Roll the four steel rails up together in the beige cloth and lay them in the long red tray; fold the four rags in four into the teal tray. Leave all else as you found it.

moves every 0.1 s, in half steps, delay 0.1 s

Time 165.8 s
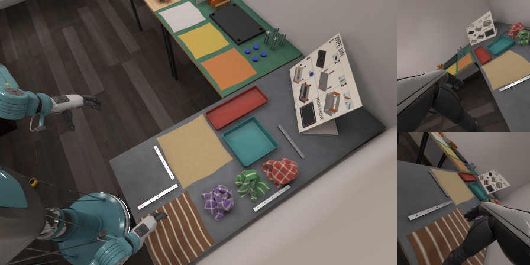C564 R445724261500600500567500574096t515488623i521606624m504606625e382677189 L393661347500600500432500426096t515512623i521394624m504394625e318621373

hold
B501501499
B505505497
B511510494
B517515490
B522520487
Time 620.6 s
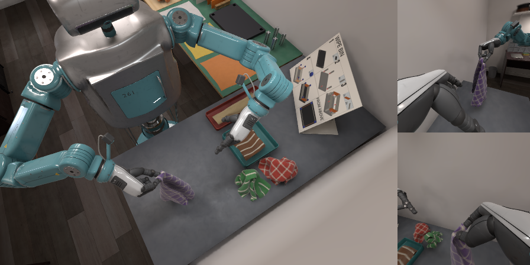C564 R462660294560571538553500415000t516542623i517552624m507545563e351651296 L511658327444582513522500598071t515512623i516395624m506457574e545653408

hold
hold
hold
hold
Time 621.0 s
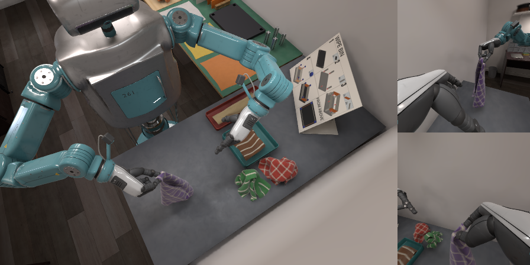C564 R462660294560571538553500415000t516542623i517552624m507545563e351651296 L511658327444582513522500598071t515512623i516395624m506457574e545653408

hold
hold
hold
hold
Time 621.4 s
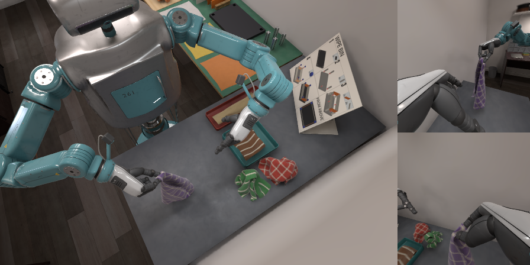C564 R462660294560571538553500415000t516542623i517552624m507545563e351651296 L511658327444582513522500598071t515512623i516395624m506457574e545653408

hold
hold
hold
hold
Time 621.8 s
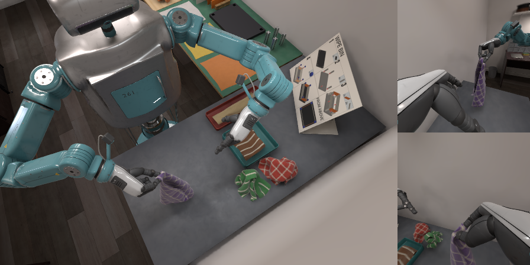C564 R462660294560571538553500415000t516542623i517552624m507545563e351651296 L511658327444582513522500598071t515512623i516395624m506457574e545653408

hold
hold
hold
hold
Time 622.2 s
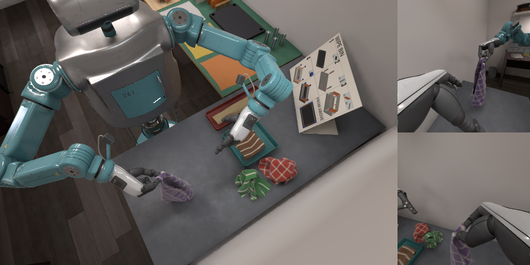C564 R462660294560571538553500415000t516542623i517552624m507545563e351651296 L511658327444582513522500598071t515512623i516395624m506457574e545653408

hold
hold
hold
hold
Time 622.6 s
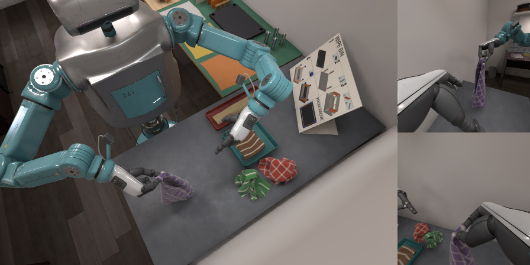C564 R462660294560571538553500415000t516542623i517552624m507545563e351651296 L511658327444582513522500598071t515512623i516395624m506457574e545653408

hold
hold
hold
hold
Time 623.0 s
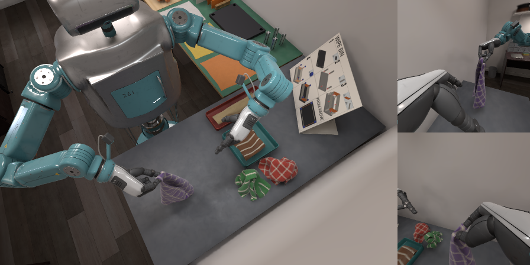C564 R462660294560571538553500415000t516542623i517552624m507545563e351651296 L511658327444582513522500598071t515512623i516395624m506457574e545653408

hold
hold
hold
hold
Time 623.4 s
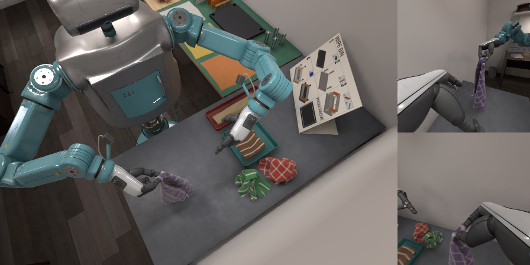C564 R462660294560571538553500415000t516542623i517552624m507545563e351651296 L511658327444582513522500598071t515512623i516395624m506457574e545653408

hold
hold
hold
hold
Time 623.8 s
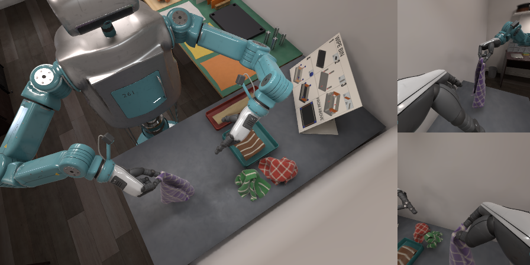C564 R462660294560571538553500415000t516542623i517552624m507545563e351651296 L511658327444582513522500598071t515512623i516395624m506457574e545653408

hold
hold
hold
hold
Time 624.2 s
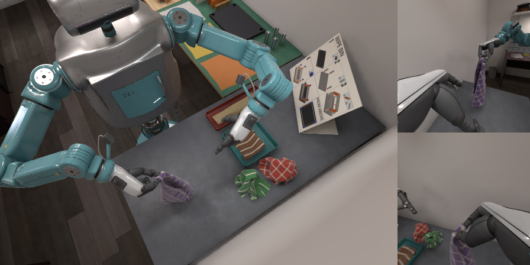C564 R462660294560571538553500415000t516542623i517552624m507545563e351651296 L511658327444582513522500598071t515512623i516395624m506457574e545653408

hold
hold
hold
hold
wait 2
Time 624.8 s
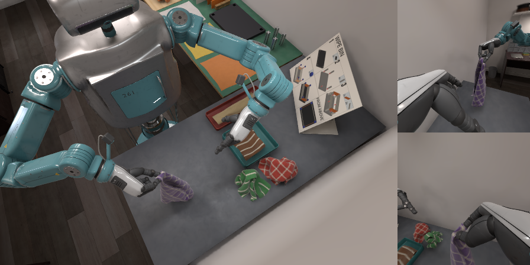C564 R462660294560571538553500415000t516542623i517552624m507545563e351651296 L511658327444582513522500598071t515512623i516395624m506457574e545653408

hold
hold
hold
hold
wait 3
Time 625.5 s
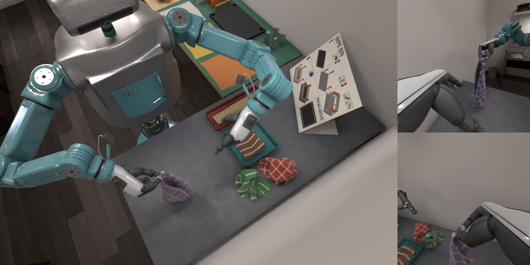C564 R462660294560571538553500415000t516542623i517552624m507545563e351651296 L511658327444582513522500598071t515512623i516395624m506457574e545653408

hold
hold
hold
hold
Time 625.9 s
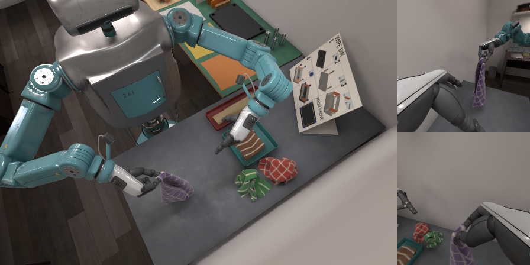C564 R462660294560571538553500415000t516542623i517552624m507545563e351651296 L511658327444582513522500598071t515512623i516395624m506457574e545653408

hold
hold
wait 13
R501496506 L503510499501496506500t500497501i500501500
R503492511 L504520500501492513500t500495502i500504501
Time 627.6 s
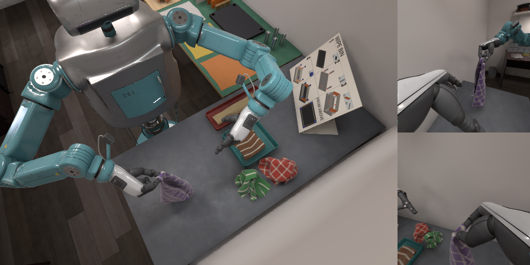C564 R462660294560571538553500415000t516542623i517552624m507545563e351651296 L511658327444582512522500598071t515512623i516396624m506457574e545653409

R503488514500498500500 L507526500502490515500t500492502i500504501
R504488512 L507526500500490514500
R503488511500498500500 L506526499500490514500t500496501i500499500
R503490511500498500500 L503526499502492515500t500492502i500505501m500500498
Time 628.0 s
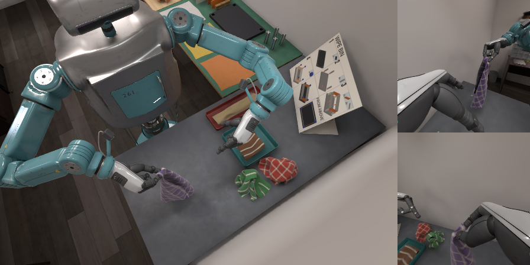C564 R463658297560571538554500416000t516542623i517552624m507545563e352650295 L512663327435575509515501599060t516506625i516404627m506457574e545658413

R503490514500498500500 L504526500502492515500t499499500i499499499m500499500
R503490514500498500500 L506526499500490514500t499498499i499502499m500500501
R501488513500498500500 L506526499500490514500t500498498i500498498m500500501
R503488511500498500500 L504526500500492514500t500498499i500501499
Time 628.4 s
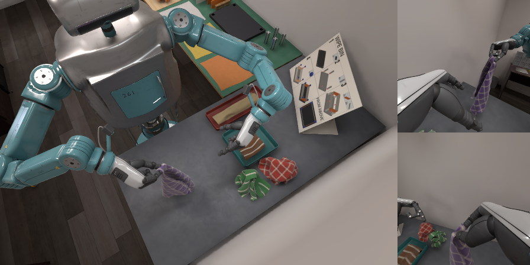C564 R464655300559571539556500417000t516542623i517552624m507545563e354649295 L513669327426567505508501600055t515501625i515406626m506456574e544663416

R504490512500498500500 L503526499502492515500t500498499i500503499
R504490512500498500500 L504528498502490515500t500496500i500505500
R501490513500498500500 L506526499499490516500t500495500i500506500
R501490513 L504526500499492516500t500495500i500506500
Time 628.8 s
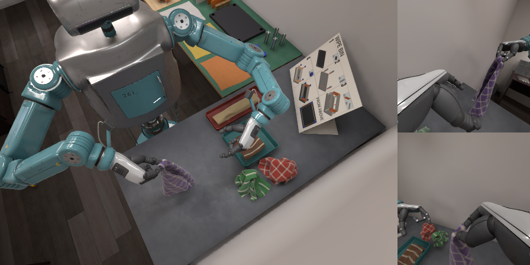C564 R464653302558571540557500418000t516542623i517552624m507545563e355649294 L513673326420559501502501600051t515498624i515409625m506457574e543666418

R503490514500498500500 L501528498500490514500t500495500i500506500
R503488514 L498532496501490517500t500496500i500506500
R504488517500498500500 L496536495498490518500t500496500i500505500
R504488517500496500500 L493538493498488518500t500496500i500505500e488526516
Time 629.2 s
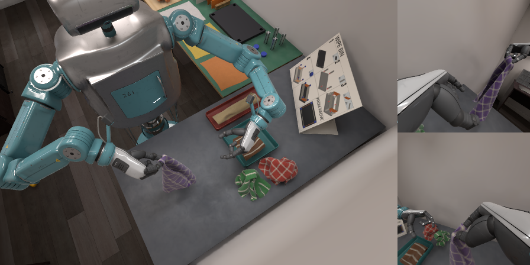C564 R465651305558571541558500418000t516542623i517552624m507545563e357647294 L514680326412548495494500600040t515492624i515417625m506457574e540673422

R504486517 L490538494497486520500t500496500i500505500e487526518
R504486517500498500500 L490540494497486520500t500494500i500505500
R504486519500498500500 L488542493496486518500t500496500i500505500
R504488519500496500500 L488542493496486518500t500494500i500505500
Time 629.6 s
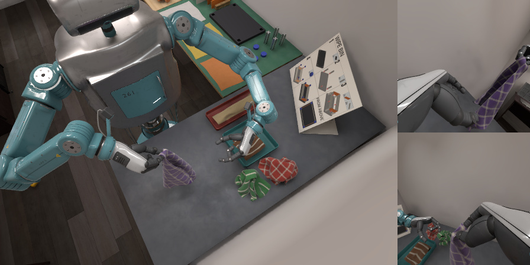C564 R466648308557571542559500419000t516542623i517552624m507545563e359646293 L512687324408536486486501599034t515488624i515422625m506457574e538677425

R504486517 L489540491496488518500t500496500i500505500
R504486517500498500500 L489540491497488520500t500494500i500504500
R506486518500498500500 L488540493497486520500i500504500
R504488517500498500500 L488538493497486517500t500496500i500503500
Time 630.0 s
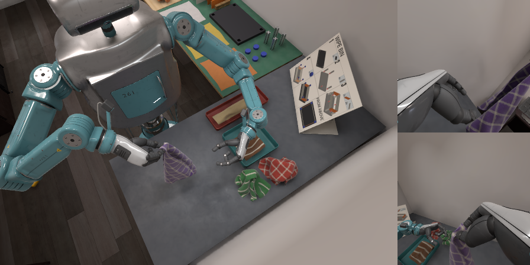C564 R466645312556571543561500421000t516542623i517552624m507545563e361645293 L509695322405522477476501597025t515482624i515427625m506457574e532685426

R503492511500498500500 L493524496498492511500t500496500
Lt500496499i500504499
L498502499t501489498i501511498m500500497
Lt500499500i500501500m500499500
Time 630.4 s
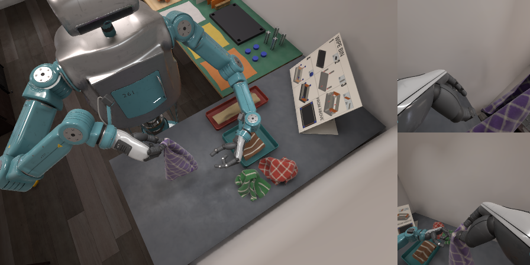C564 R467644315556571543562500421000t516542623i517552624m507545563e363644292 L508700321406514470470500595017t515476624i516431625m506457574e527690427

Lt500494499i500505499m500500499
Lt499504501i499494501m500500502
hold
hold
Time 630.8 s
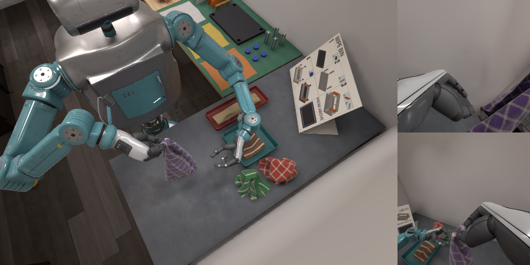C564 R467644315556571543562500421000t516542623i517552624m507545563e363644292 L507700321406514470470500595013t515473624i516434625m506457573e527690427

hold
hold
hold
hold
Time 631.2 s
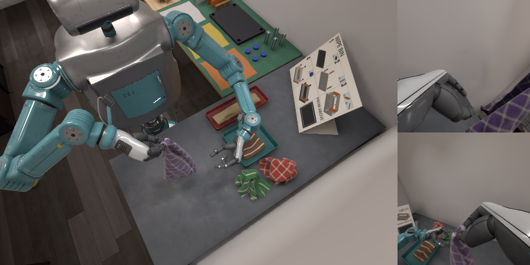C564 R467644315556571543562500421000t516542623i517552624m507545563e363644292 L507700321406514470470500595017t515475624i515431625m506457574e527690427

hold
hold
hold
hold
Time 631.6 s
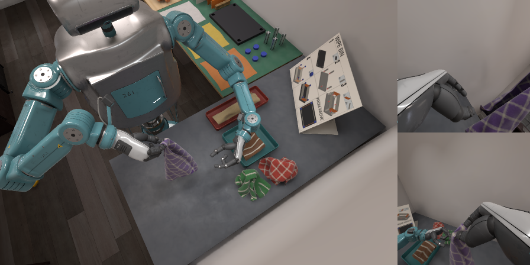C564 R467644315556571543562500421000t516542623i517552624m507545563e363644292 L507700321406514470470500595017t515475624i515431625m506457574e527690427

hold
hold
hold
hold
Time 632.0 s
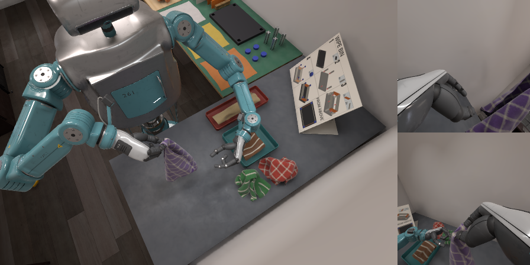C564 R467644315556571543562500421000t516542623i517552624m507545563e363644292 L507700321406514470470500595017t515475624i515431625m506457574e527690427

hold
hold
hold
hold
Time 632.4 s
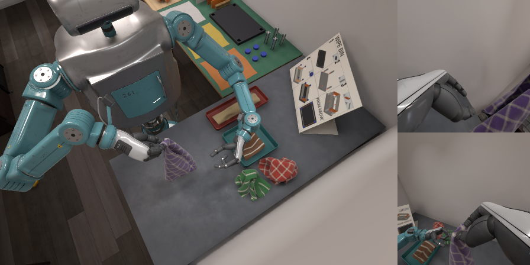C564 R467644315556571543562500421000t516542623i517552624m507545563e363644292 L507700321406514470470500595017t515475624i515431625m506457574e527690427

hold
hold
hold
hold
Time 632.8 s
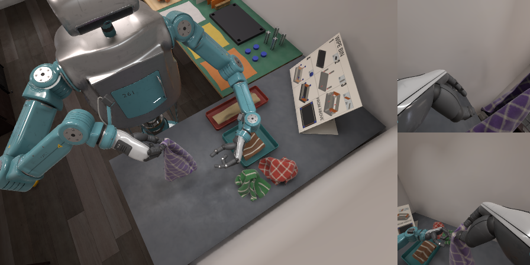C564 R467644315556571543562500421000t516542623i517552624m507545563e363644292 L507700321406514470470500595017t515475624i515431625m506457574e527690427

hold
hold
hold
hold
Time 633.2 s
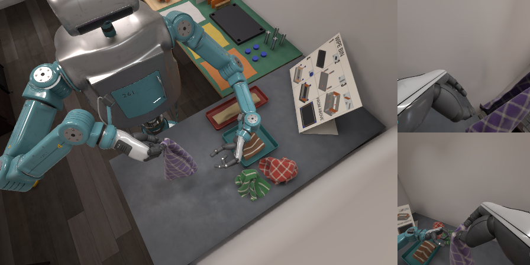C564 R467644315556571543562500421000t516542623i517552624m507545563e363644292 L507700321406514470470500595017t515475624i515431625m506457574e527690427

hold
hold
R499500497500492500500e493496500 L496500502500498500500
R499500497500486500500e490498501 L493498503499498502500
R499500494500484500500 L491498504499498502500
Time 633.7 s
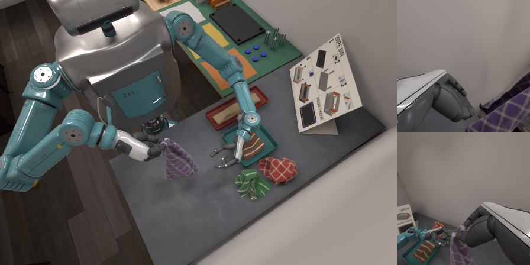C564 R467644315555571545564500423000t516542623i517552624m507545563e362644292 L507700321406514470470500595017t515475624i515431625m506457574e527690428

R499500494500482500500 L490498501499496502500
R499500494500482500500 L490498501
R499500494500482500500 L491498504499496502500t500499500
R500500496500484500500 L491498504i500501500
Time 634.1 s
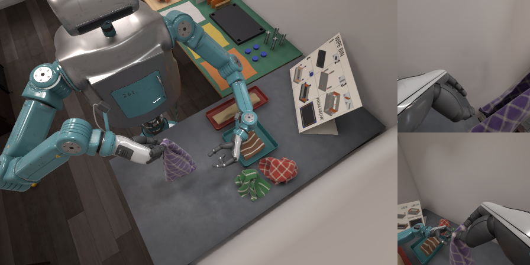C564 R467644314548571551573500432000t516542623i517552624m507545563e361644292 L505699321406513468467500595017t515475624i515431625m506457574e526691429

R500500496500484500500 L492498502499498502500
R500500496500482500500i504480490 L492500502499496502500
R500500496500482500500 L489498503i500499500
R500500496500482500500 L489498503500496500500i500500501
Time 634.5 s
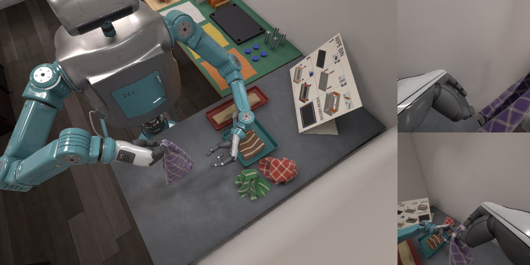C564 R466644313540571558582500443000t516543623i517552624m507545563e363646292 L503699322407512465465501594016t515475624i515431625m506457574e525692432

R499500497500482500500 L492500502502496501500i500501500
R499500497500484500500 L491500504501498503500i500501500
R500500496500484500500 L492498502499498502500
L494498501
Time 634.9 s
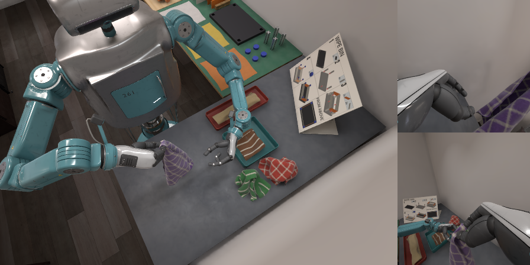C564 R466644312533571562589500454000t515543623i517552624m507545563e365647292 L501699322408511463463500593016t515475624i515432625m506457574e525692434

hold
hold
hold
hold
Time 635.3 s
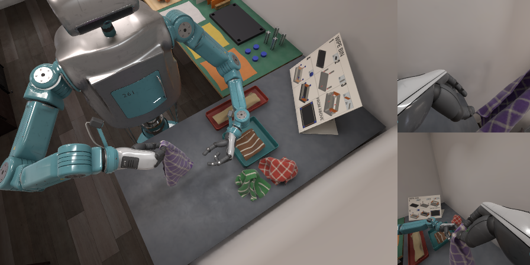C564 R466644312531571563590500456000t515543623i517552624m507545563e366647292 L500699322408511462462500593016t515475624i515432625m506457574e525692434

hold
hold
hold
hold
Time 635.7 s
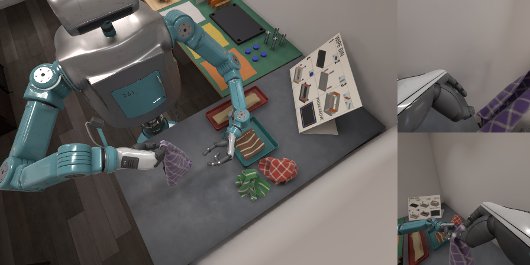C564 R466644312531571563590500456000t515543623i517552624m507545563e366647292 L501699322408511462462500593016t515475624i515432625m506457574e525692434

hold
hold
hold
hold
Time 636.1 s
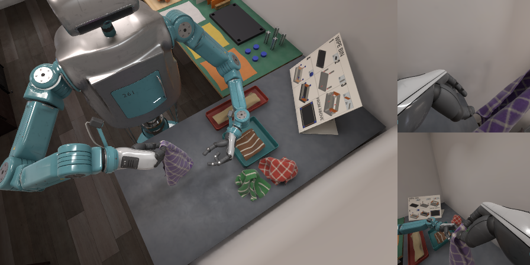C564 R466644312531571563590500456000t515543623i517552624m507545563e366647292 L501699322408511462462500593016t515475624i515432625m506457574e525692434

hold
hold
hold
hold
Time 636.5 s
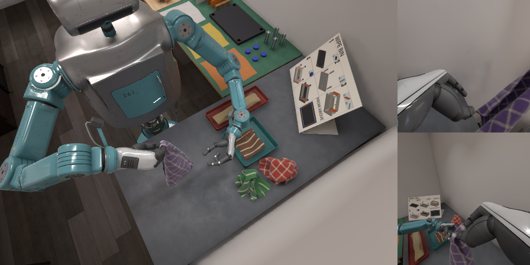C564 R466644312531571563590500456000t515543623i517552624m507545563e366647292 L501699322408511462462500593016t515475624i515432625m506457574e525692434

hold
hold
hold
hold
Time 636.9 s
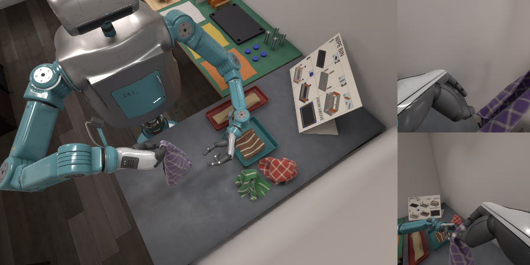C564 R466644312531571563590500456000t515543623i517552624m507545563e366647292 L501699322408511462462500593016t515475624i515432625m506457574e525692434

hold
hold
hold
hold
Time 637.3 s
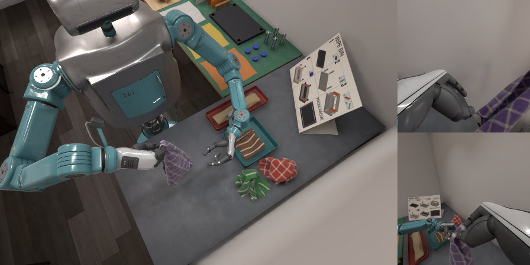C564 R466644312531571563590500456000t515543623i517552624m507545563e366647292 L501699322408511462462500593016t515475624i515432625m506457574e525692434

hold
hold
hold
hold
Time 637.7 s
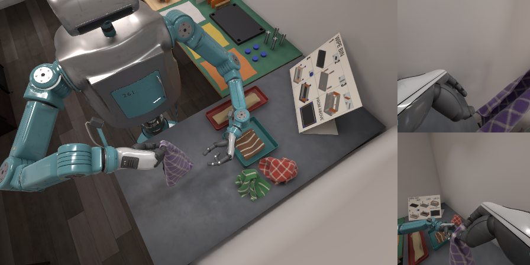C564 R466644312531571563590500456000t515543623i517552624m507545563e366647292 L501699322408511462462500593016t515475624i515432625m506457574e525692434

hold
hold
hold
hold
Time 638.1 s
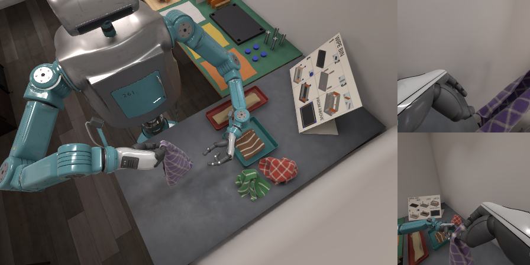C564 R466644312531571563590500456000t515543623i517552624m507545563e366647292 L501699322408511462462500593016t515475624i515432625m506457574e525692434

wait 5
L496502500486502496500
L493506500471504494500
L491508499467504493500
L491506499465504492500
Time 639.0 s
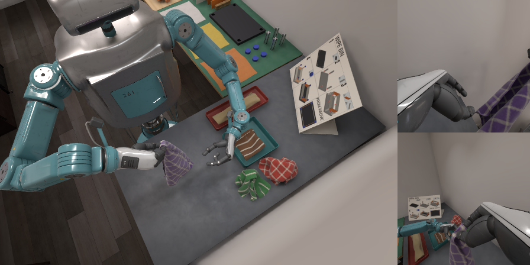C564 R466644312531571563590500456000t515543623i517552624m507545563e366647292 L500699322408508463464514592016t515475624i515432625m506457574e518698431

L491506499466504490500
L491508499468506492500
L491508499468506492500
L492506497465506492500
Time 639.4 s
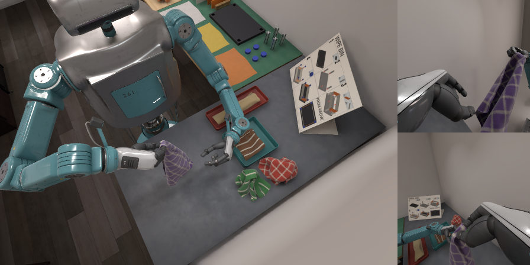C564 R466644312531571563590500456000t515543623i517552624m507545563e366647292 L498701322407505464469538587016t515475624i515432625m506457574e509703424

L492506497465504492500e483504459
L491506499466504490500e489500460
L491506499466506490500
L492506497468506492500
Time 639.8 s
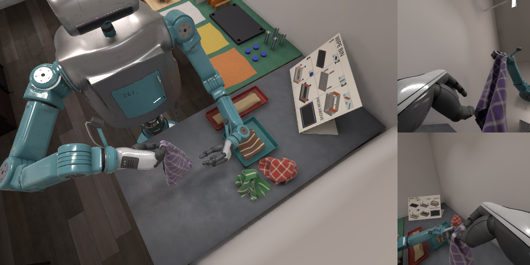C564 R466644312531571563590500456000t515543623i517552624m507545563e366647292 L496702322406502467475562575016t515475624i515432625m506457574e506703415

L490506496471504494500
L488504497474504493500
L483502497483504494500
L480502494490502496500
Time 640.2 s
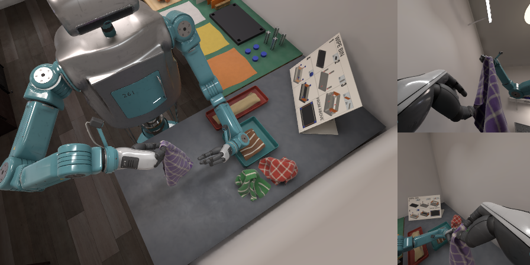C564 R466644312531571563590500456000t515543623i517552624m507545563e366647292 L494703321405500469480577561016t515475624i515432625m506457574e504702407

L478502493
L478500493
L486500496
L495500497
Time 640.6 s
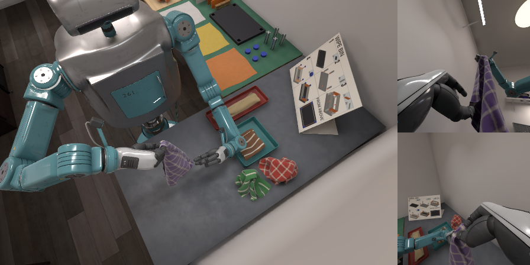C564 R466644312531571563590500456000t515543623i517552624m507545563e366647292 L489703320405500470481579559016t515475624i515432625m506457574e502702406

hold
hold
L493502500
L487502499t500495499i500505499m500500499
